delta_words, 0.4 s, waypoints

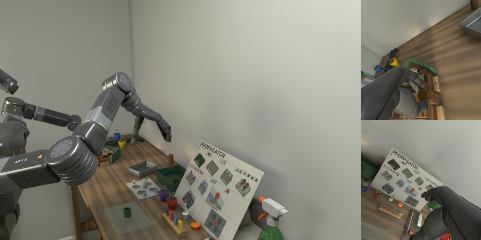R -108 330 1023, 0 100 0, 93 0 37, 96, tips 15 -12 123, 21 106 124, 4 106 125, -13 107 122, -28 104 102. L -502 628 1705, -1 100 0, -66 -1 -75, 20, tips 16 -29 124, 24 -65 125, 6 -63 125, -10 -40 61, -21 -40 55. Base. Camera 713, 0 25 97, 100 1 0

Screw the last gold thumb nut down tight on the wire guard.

R right 1 near 1 tipaway 0t500500500 L up 1 cw 28 close 15t500489497i499508498m500506498r500500497l500500498 B500500500
